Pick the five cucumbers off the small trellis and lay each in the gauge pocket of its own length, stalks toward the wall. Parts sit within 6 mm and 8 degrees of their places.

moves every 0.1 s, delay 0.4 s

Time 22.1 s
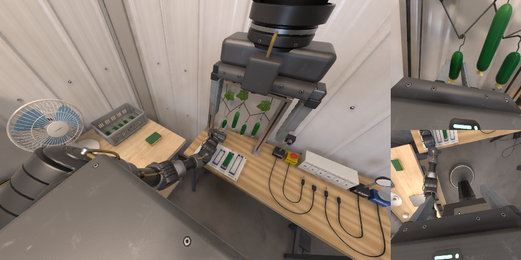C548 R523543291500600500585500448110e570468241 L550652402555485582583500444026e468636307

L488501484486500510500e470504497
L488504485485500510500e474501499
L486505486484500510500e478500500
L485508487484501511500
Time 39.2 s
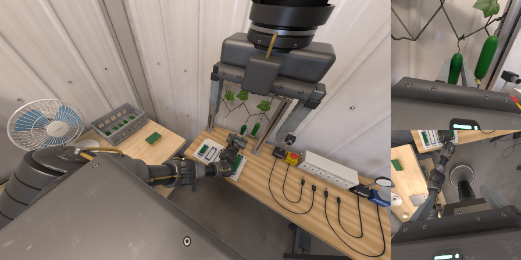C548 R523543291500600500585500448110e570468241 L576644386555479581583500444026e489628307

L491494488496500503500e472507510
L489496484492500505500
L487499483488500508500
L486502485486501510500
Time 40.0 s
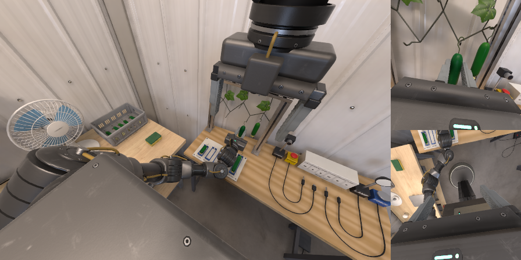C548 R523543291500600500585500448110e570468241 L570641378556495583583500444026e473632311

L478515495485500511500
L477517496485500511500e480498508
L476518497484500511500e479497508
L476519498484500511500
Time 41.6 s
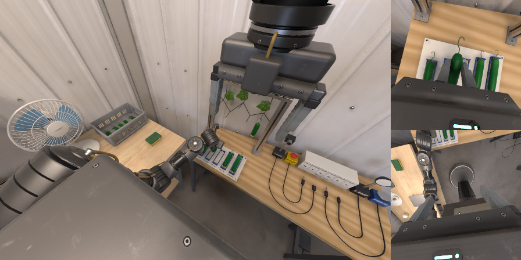C548 R523543291500600500585500448110e570468241 L535671373529586543583500444026e459640302

L498512500491500506500
hold
L499500500
L499499500
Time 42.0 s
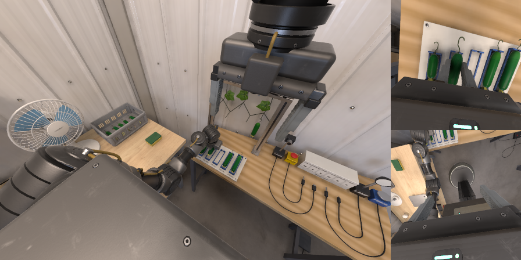C548 R523543291500600500585500448110e570468241 L531681373515596523582500443026e470637303

hold
hold
L500507500
L500513500
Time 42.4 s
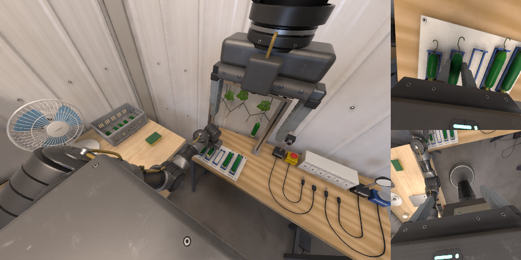C548 R523543291500600500585500448110e570468241 L530684373512598517582500443026e474635306

L499514499
L499510498
L499507497
L499505498500500500511
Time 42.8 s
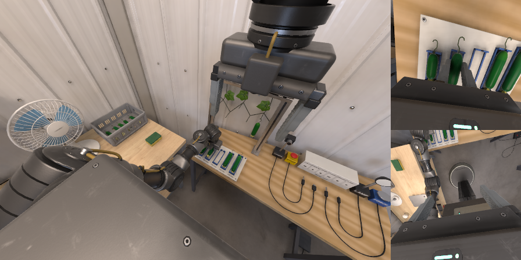C548 R523543291500600500585500448110e570468241 L530685373512598517582500443026e474635306

hold
hold
hold
hold
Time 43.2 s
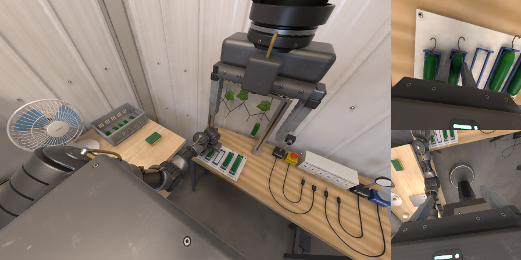C548 R523543291500600500585500448110e570468241 L530689373512598517582500443026e472635306

hold
L501492500506500496500
L502482500512500492500
L503475499516500490500
L507472499516500489508
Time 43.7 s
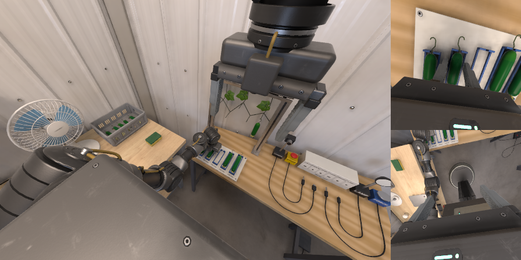C548 R523543291500600500585500448110e570468241 L530690373512598517582500443037e472635306

L512470497516500489500
L517468496516500489500
L524466495515500489500e472495518
L529465493515500489500e478489529
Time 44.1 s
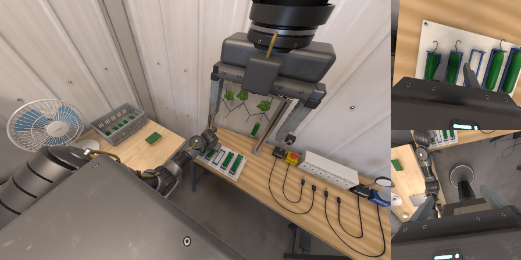C548 R523543291500600500585500448110e570468241 L531682373522592533582501443037e465639302

L535464492516501489500e488483536
L539464491516501489500e501479539
L542465491515500489500
L544467491514500490500
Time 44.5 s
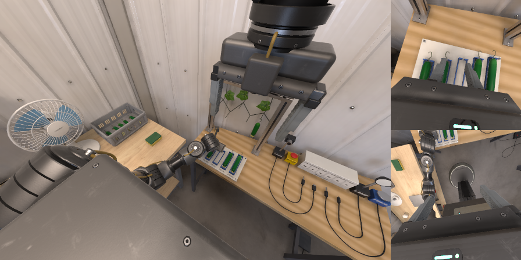C548 R523543291500600500585500448110e570468241 L539669371535578552583500444045e453639304

L546468491515500490500
L546469493515500490500
L544472495515500489500
L541474498516500489500
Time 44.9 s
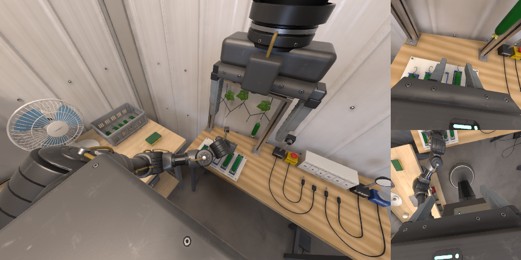C548 R523543291500600500585500448110e570468241 L555654367545559567583500444045e454631319

L532480503516500490500
L524485506514500491500
L513492505508500494500
L505497501503500497500
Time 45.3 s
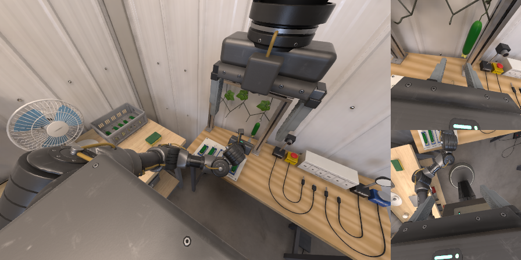C548 R523543291500600500585500448110e570468241 L573642365553536577583500443045e470625323

hold
hold
L499500500
hold
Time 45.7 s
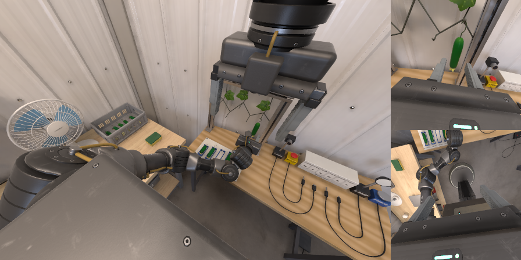C548 R523543291500600500585500448110e570468241 L582637367555518581583500444045e480624320

L500500502501500499500
L505496508507500496500
L509491515513500492500e513495497
L512491518516500489500e519495493
L512493517517500488500e525496487
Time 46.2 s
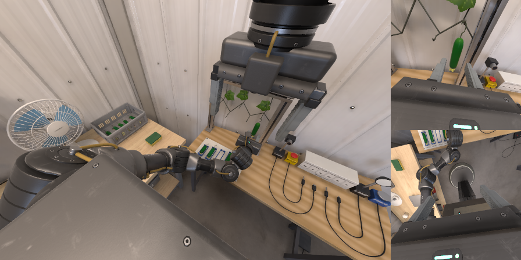C548 R523543291500600500585500448110e570468241 L582637367556518581583500444045e481624320

L511497515515500490500e529497481
L509497513512500492500
L505499507507500495500
L502500502
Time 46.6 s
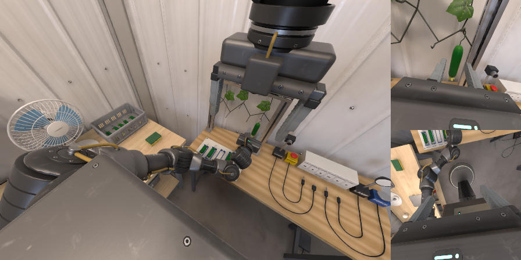C548 R523543291500600500585500448110e570468241 L585635372556500583583500444045e485623318

hold
L499500500499500500472
hold
hold
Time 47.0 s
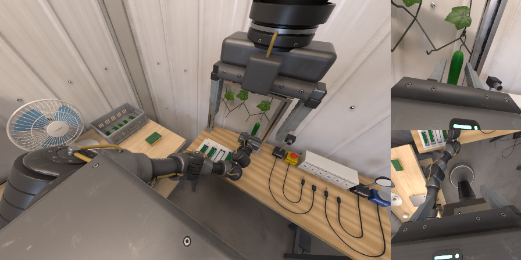C548 R523543291500600500585500448110e570468241 L588633377555479581583500444045e496621311

hold
hold
hold
hold
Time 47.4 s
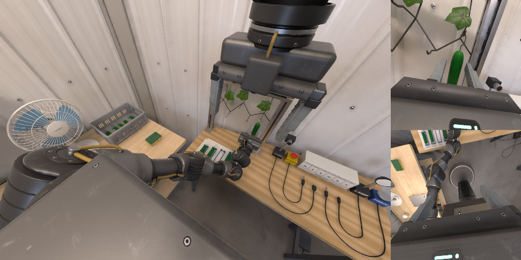C548 R523543291500600500585500448110e570468241 L588633377555479581583500444041e497621311

hold
L500497500
L499493499
L497491496
L495492492500500501500
L491494487497500503500
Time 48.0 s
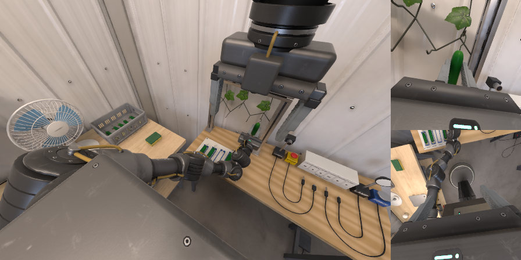C548 R523543291500600500585500448110e570468241 L588633377555479581583500444026e497621311

L488496484492500506500
L487500484488500508500
L486503486486500509500e477500515
L485507489485500510500
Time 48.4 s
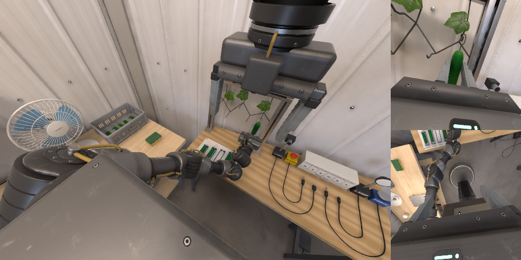C548 R523543291500600500585500448110e570468241 L587630376555480581583500444026e493621314

L484511491484500511500
L481515493484500511500
L479517494484500511500
L478520496484500511500
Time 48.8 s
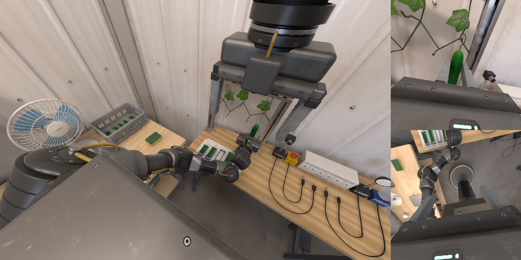C548 R523543291500600500585500448110e570468241 L582631369556498583583500444026e483623320

L477523497484500511500
L476526499485500511500e476504504
L476527500485500511500
L476528500484500510500
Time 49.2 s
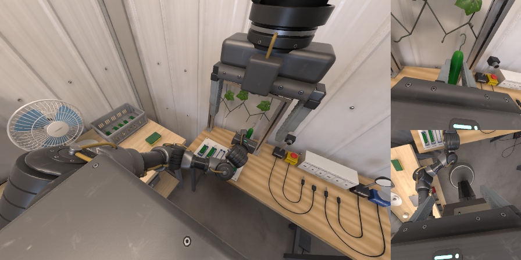C548 R523543291500600500585500448110e570468241 L575636366555525580583500443026e474624323

L476529501484500510500
L476531502484500511500
L477531502484500511500
L478532502484500511500
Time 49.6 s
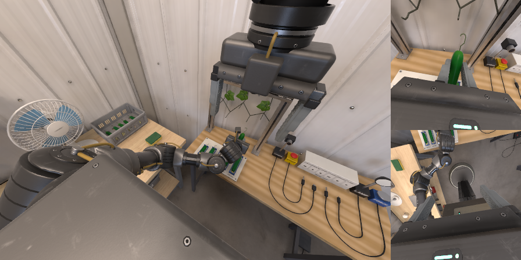C548 R523543291500600500585500448110e570468241 L565646365549550572583501444026e465626324

L480532503485500511500
L482532503485500511500
L484531503485500511500
L486530502484500511500
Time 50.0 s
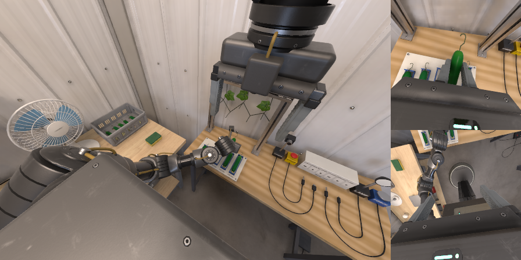C548 R523543291500600500585500448110e570468241 L555659366539572558583500444026e461634313

L489528502484499511500
L492526501485499510500
L495521500487500509500
L498512499492500506500
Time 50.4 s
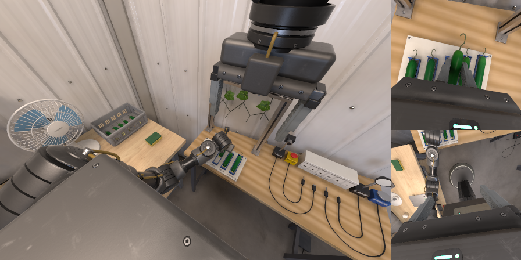C548 R523543291500600500585500448110e570468241 L547674367526589538582501443026e471637302

L500504500497500503500
L500500500
hold
hold
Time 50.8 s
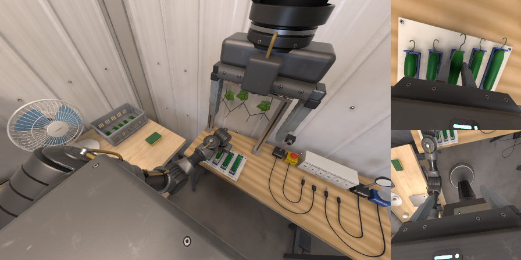C548 R523543291500600500585500448110e570468241 L544683367514597521583500443026e479634304

L500507500
L501513499
L500514498
L499510498
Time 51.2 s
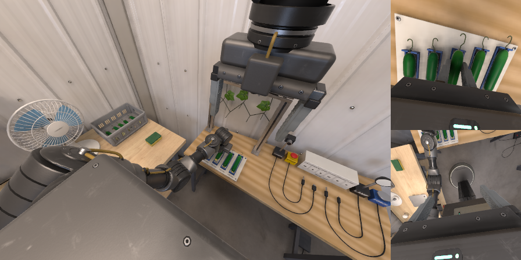C548 R523543291500600500585500448110e570468241 L544684368512598518582501443026e481633305

L498507498
L499506498499500500511
hold
hold
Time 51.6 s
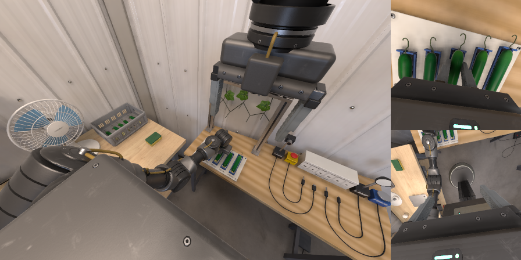C548 R523543291500600500585500448110e570468241 L544688367511598518583501444026e480633305

hold
L500500500
hold
hold
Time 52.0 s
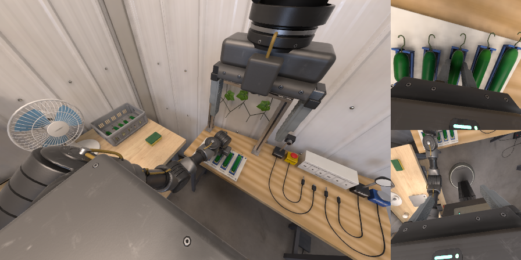C548 R523543291500600500585500448110e570468241 L544690367512598517583500444032e480633305

hold
L500487500504500497500
L499474499508500494533
L495462494513500492500
L490457488515500490500
L485460478514500490500
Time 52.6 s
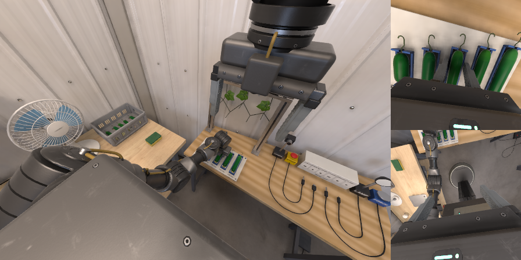C548 R523543291500600500585500448110e570468241 L544691367512598517583500443037e480633305

L481466472512500491500
L482476473509500494500
L486485479506500496500
L493493488
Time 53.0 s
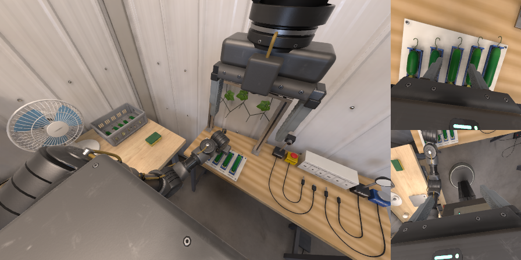C548 R523543291500600500585500448110e570468241 L542677365522592532582500443069e470639299

hold
hold
hold
hold
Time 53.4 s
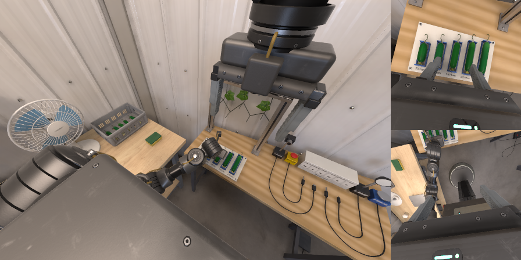C548 R523543291500600500585500448110e570468241 L535666355530584545583500444070e452642297

L499500499
hold
hold
hold
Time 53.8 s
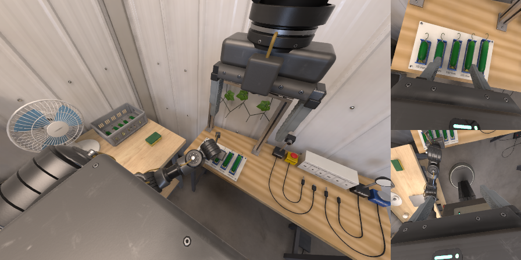C548 R523543291500600500585500448110e570468241 L534665353531584545583500444070e450642297

hold
hold
hold
hold
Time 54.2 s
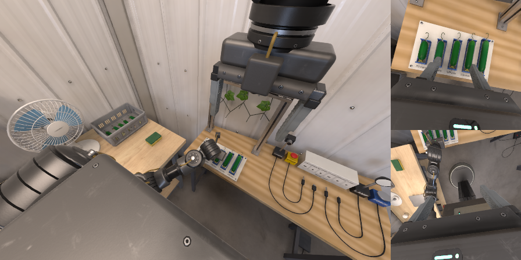C548 R523543291500600500585500448110e570468241 L534665353531584545583500444070e450642297

hold
hold
hold
hold
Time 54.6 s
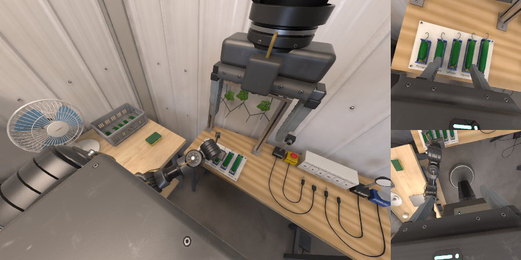C548 R523543291500600500585500448110e570468241 L534665353530584545583500444070e450642297

hold
hold
hold
hold
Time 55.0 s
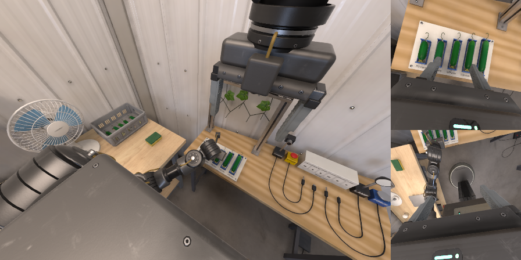C548 R523543291500600500585500448110e570468241 L534665353531584545583500444070e450642297

done
